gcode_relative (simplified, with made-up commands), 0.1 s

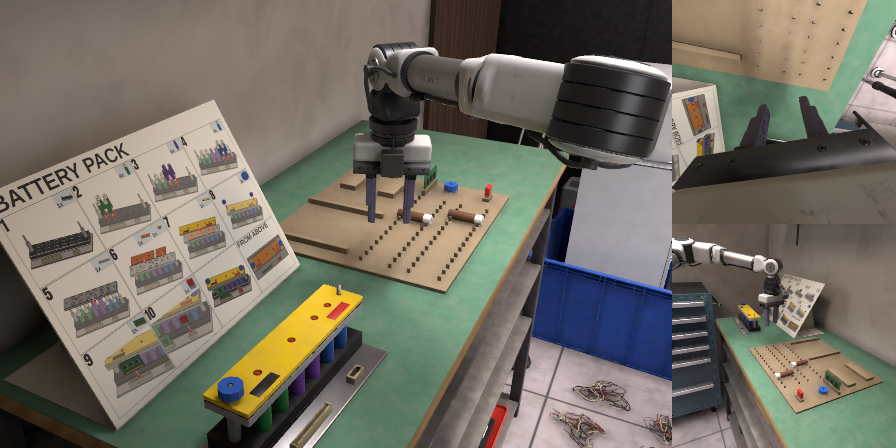R 699 57 118, 0 1 -100, -95 -31 0, 42. Base. Camera 445 924 557, 33 -83 -45, -93 -37 0

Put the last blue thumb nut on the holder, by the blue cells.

G91 G1 X-1.6 Y-29.0 Z-2.5 A0.1 B0.1 C5.1 S42.1
